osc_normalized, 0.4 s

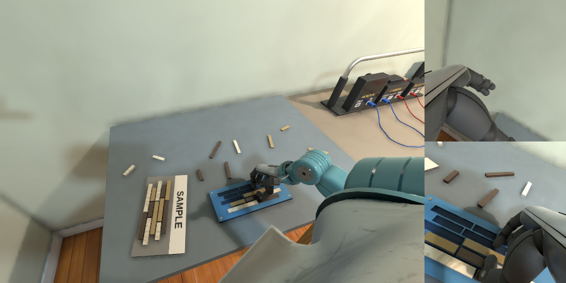R 271 -379 869, -1 38 -93, 89 -42 -18, 7, tips 18 30 106, 19 60 107, 7 45 63. L 460 95 1454, 22 -83 -50, -94 -32 11, 96, tips 15 12 123, 21 -106 124, 4 -106 125. Base. Head -41 44. Camera 109 -53 1429, 54 -47 -70, -65 -76 0

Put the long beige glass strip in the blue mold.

[0.005, -0.001, 0.038, -0.002, -0.005, -0.014, 0.74, 0.001, -0.011, -0.003, -0.008, 0.041, 0.004, 0.000, -0.003, 0.033, 0.000, 0.000, 0.000, 0.000, 0.000, 0.000, -1.00, 0.000, 0.000, 0.000, 0.000, 0.000, 0.000, 0.000, 0.000, 0.000, 0.000, 0.000, 0.000, 0.000, 0.000]
